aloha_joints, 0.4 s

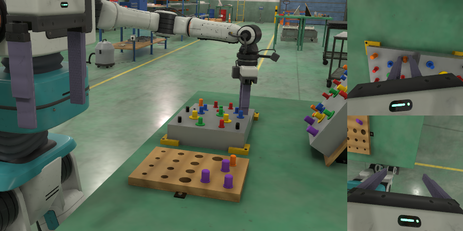R joints 118 78 -88 132 115 -108 58, 289 -309 245, 0 0 -100, 0 -100 0, 128. L joints 74 61 -77 77 -98 87 -150, 506 444 45, 0 0 -100, 26 -97 0, 25. Torso joints 390. Base. Camera 618 -824 413, -25 92 -29, 96 27 3
[1.283, 1.064, -1.336, 1.344, -1.704, 1.522, -2.611, 0.20, 2.061, 1.361, -1.531, 2.304, 2.010, -1.878, 1.016, 1.00, 0.390, 0.000, 0.000, 0.000]

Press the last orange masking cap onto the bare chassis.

[1.372, 1.061, -1.302, 1.391, -1.686, 1.645, -2.574, 0.20, 2.060, 1.362, -1.532, 2.305, 2.008, -1.877, 1.014, 1.00, 0.390, 0.000, 0.000, 0.001]
